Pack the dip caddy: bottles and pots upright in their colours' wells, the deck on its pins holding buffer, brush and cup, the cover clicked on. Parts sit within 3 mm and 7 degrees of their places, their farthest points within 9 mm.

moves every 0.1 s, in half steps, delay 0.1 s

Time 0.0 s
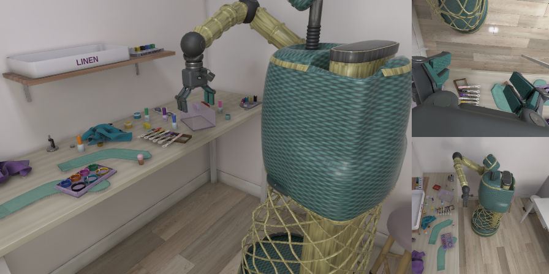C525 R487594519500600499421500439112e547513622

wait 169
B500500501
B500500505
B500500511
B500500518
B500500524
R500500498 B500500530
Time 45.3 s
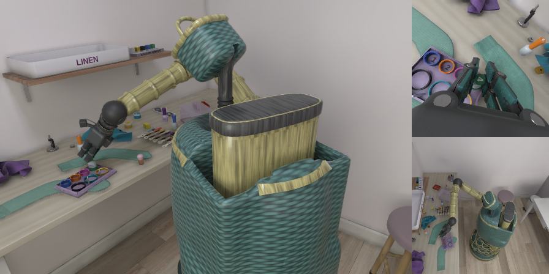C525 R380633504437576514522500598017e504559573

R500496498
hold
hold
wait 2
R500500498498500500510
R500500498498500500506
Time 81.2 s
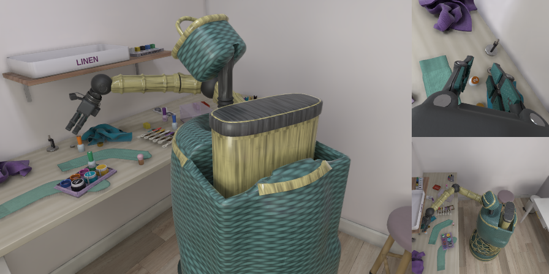C525 R352621549436577494491500600040e504591586

R498516496
R496534494
R496548496
R498552498
R500542500
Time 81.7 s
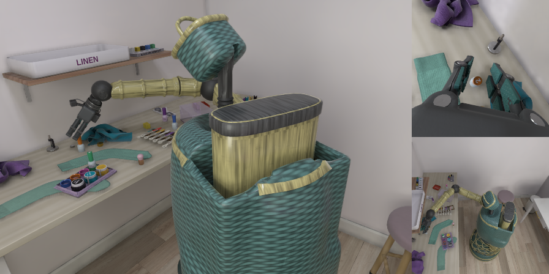C525 R351629548436577494491500600040e503594587

R500526500500500500472
R500510500
R500504500
hold
hold
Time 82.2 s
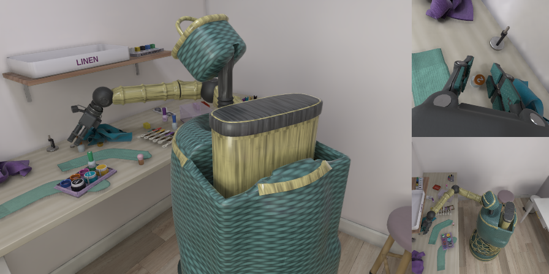C525 R351634548436577494491500600040e503597587

hold
hold
hold
hold
R503488490500498500500e500502500
R507474476500496500500
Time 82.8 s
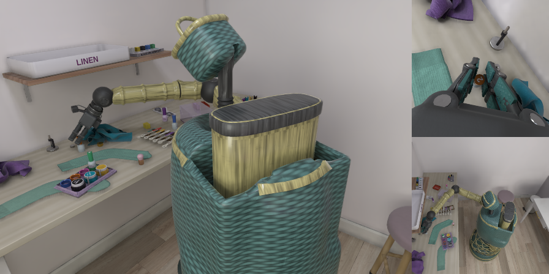C525 R351634548436577494490500600017e503597587

R514462455500492500500
R519458435500486500500
R524462421500482500500
R527468410498480500500
R529474406498480500500
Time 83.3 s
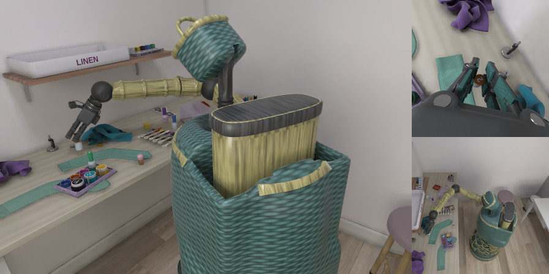C525 R356624532437576486479500598017e503592586

R529478406500480498500e488494493
R527482404500480498500
R527488402500480500500
R529494402500478500500
R531498404498478500500
